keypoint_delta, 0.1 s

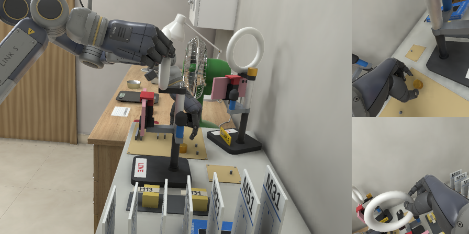R -13 122 703, 60 50 63, 79 -22 -57, 8, tips 15 31 124, 15 61 125, 7 45 63, -10 43 56, -22 42 51. L 57 391 904, -4 100 -6, -87 -1 49, 27, tips 15 -17 124, 15 -76 125, 6 -43 75, -10 -40 66, -21 -39 60. Camera 453, 3 35 94, 100 -9 0

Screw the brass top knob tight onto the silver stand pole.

R500500500506498495493501504t501512497i502488496m500500500r500500500l501500500 L500511500497500503505500498t500501500m500500500r500499500l500500500
